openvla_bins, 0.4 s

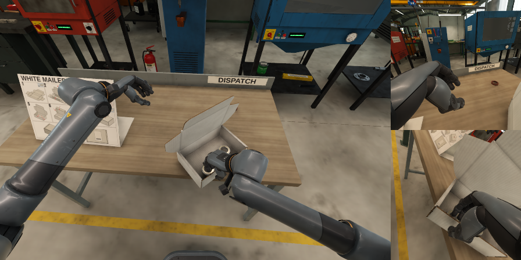R 70 160 643, 0 64 77, -60 -61 51, 26, tips 17 27 123, 25 69 124, 6 70 124, -14 68 121. L -174 -120 621, 59 36 72, 0 89 -45, 30, tips 16 -23 124, 26 -70 125, 6 -70 125, -15 -71 121. Base. Head 0 50. Camera 1464, 0 -64 -77

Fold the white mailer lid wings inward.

128 132 134 128 128 128 44 128 131 128 128 125 128 128 124 128 129 122 128 128 128 128 128 128 128 80 128 128 128 128 128 128 128 128 128 128 128 128 128 128 128 128 128
